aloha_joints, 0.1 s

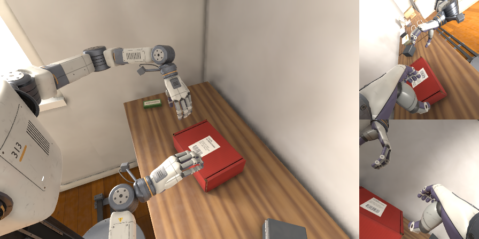R joints 29 39 -71 129 -49 -69 82, 503 -72 197, 81 12 -58, 57 8 82, 70, tips 15 4 124, 21 89 125, 4 89 125, -12 89 122, -27 90 109. L joints 75 50 -70 95 104 -71 -41, 544 173 229, 0 2 -100, -15 99 2, 70, tips 15 -4 124, 21 -89 126, 4 -89 125, -12 -90 122, -28 -92 108. Torso joints 781. Camera 383 -387 735, 21 69 -69, 94 -35 -6
[1.312, 0.873, -1.223, 1.652, 1.821, -1.243, -0.723, 0.73, 0.015, -0.004, 0.124, 0.021, -0.089, 0.126, 0.004, -0.089, 0.125, -0.012, -0.090, 0.122, -0.028, -0.092, 0.108, 0.498, 0.689, -1.232, 2.256, -0.851, -1.207, 1.427, 0.73, 0.015, 0.004, 0.124, 0.021, 0.089, 0.125, 0.004, 0.089, 0.125, -0.012, 0.089, 0.122, -0.027, 0.090, 0.109, 0.781]

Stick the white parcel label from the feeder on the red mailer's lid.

done
